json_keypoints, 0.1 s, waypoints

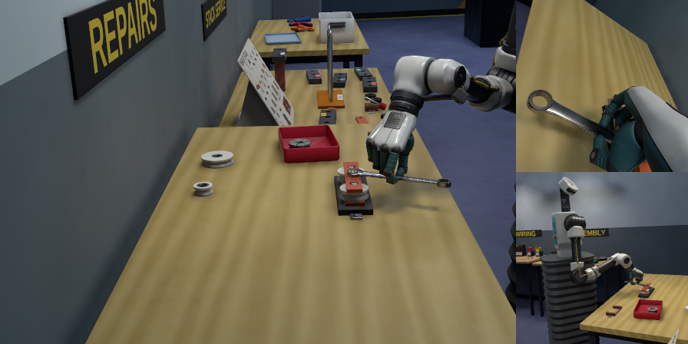R 381 -250 43, 4 -3 -100, 97 25 3, 5, tips 17 30 108, 20 56 107, 6 45 62, -10 43 56, -22 42 51. Base. Camera 1422 557 534, -61 -72 -33, -75 66 -4
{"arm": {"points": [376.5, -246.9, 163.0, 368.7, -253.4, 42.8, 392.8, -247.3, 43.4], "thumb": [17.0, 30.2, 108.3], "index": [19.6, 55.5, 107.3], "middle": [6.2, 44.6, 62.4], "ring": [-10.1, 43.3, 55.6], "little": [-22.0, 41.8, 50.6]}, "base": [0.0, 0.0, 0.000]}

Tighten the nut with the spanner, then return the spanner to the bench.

{"arm": {"points": [382.9, -244.8, 165.1, 378.3, -250.6, 44.9, 397.7, -245.7, 45.6], "thumb": [18.1, 43.4, 100.6], "index": [20.6, 47.5, 102.3], "middle": [6.2, 44.7, 62.4], "ring": [-10.2, 43.6, 55.5], "little": [-21.2, 41.0, 51.1]}, "base": [-0.1, 0.0, 0.000]}
